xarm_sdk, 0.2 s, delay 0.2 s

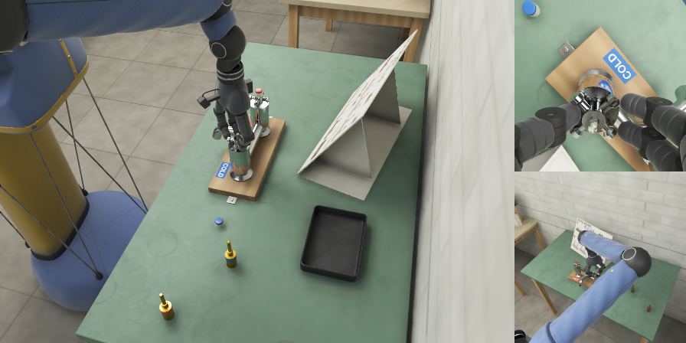R 737 -169 148, 1 0 -100, -64 77 0, 37, tips 0 -31 176, 15 29 178, -15 29 178. Base. Camera 977 -978 894, -16 68 -72, 98 20 -3
arm.set_servo_cartesian([736.7, -168.9, 147.6, -179.8, 0.4, -140.5])
arm.set_gripper_position(208)
arm.move_thumb(0.0, -30.6, 176.4)
arm.move_index(15.2, 29.1, 177.7)
arm.move_middle(-15.2, 29.3, 178.1)
base.move(0.0, 0.0, 0.0)

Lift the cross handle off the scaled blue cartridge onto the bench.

arm.set_servo_cartesian([736.6, -168.7, 147.7, -179.7, 0.3, -140.5])
arm.set_gripper_position(100)
arm.move_thumb(0.0, -22.4, 175.0)
arm.move_index(15.2, 23.2, 177.0)
arm.move_middle(-15.2, 21.7, 176.5)
base.move(-0.1, 0.2, 0.0)
